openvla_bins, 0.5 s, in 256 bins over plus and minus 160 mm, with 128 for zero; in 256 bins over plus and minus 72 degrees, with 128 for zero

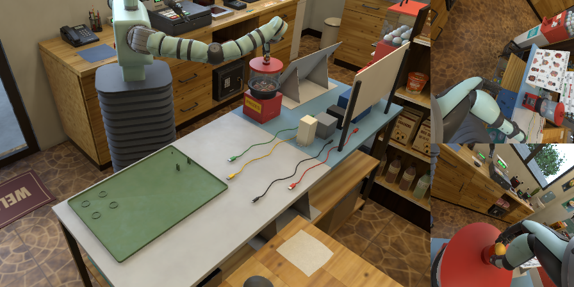R 242 -413 1723, 1 78 63, -7 -63 78, 22, tips 12 20 104, 20 53 105, 6 57 104. L -171 -728 2047, 56 57 -59, -32 -51 -80, 81, tips 13 10 103, 18 -89 104, 3 -90 105. Base. Camera 1063, 1 -79 -62

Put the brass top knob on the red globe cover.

128 131 131 128 128 128 75 128 122 129 128 131 128 128 132 129 128 128 128 128 128 128 255 128 128 128 128 128 128 128 128 128 128 128 128
